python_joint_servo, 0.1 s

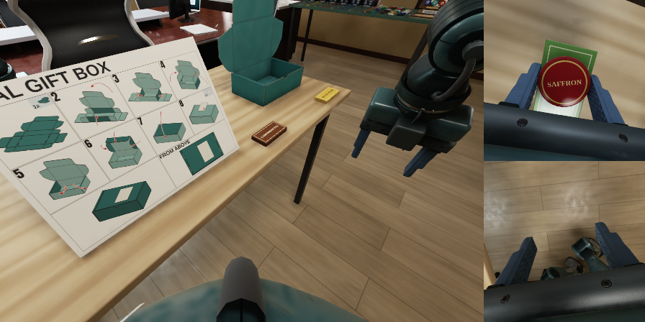R joints 118 60 -100 125 -82 96 -81, 380 -250 140, 16 -12 -98, -57 -82 1, 74. L joints 91 59 -81 63 72 -91 55, 557 532 94, 16 23 -96, 79 -61 -1, 57. Torso joints 263. Base. Head 0 44. Camera 111 0 395, 72 0 -69, 0 -100 0
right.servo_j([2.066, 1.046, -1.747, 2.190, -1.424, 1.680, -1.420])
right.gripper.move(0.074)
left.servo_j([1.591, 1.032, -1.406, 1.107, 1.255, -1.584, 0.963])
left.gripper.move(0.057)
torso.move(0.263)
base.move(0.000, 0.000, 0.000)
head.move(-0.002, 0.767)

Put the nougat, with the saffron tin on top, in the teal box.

right.servo_j([2.059, 1.049, -1.752, 2.195, -1.433, 1.672, -1.418])
left.servo_j([1.701, 1.021, -1.406, 1.081, 1.263, -1.686, 0.889])
left.gripper.move(0.047)
torso.move(0.267)
head.move(0.000, 0.767)
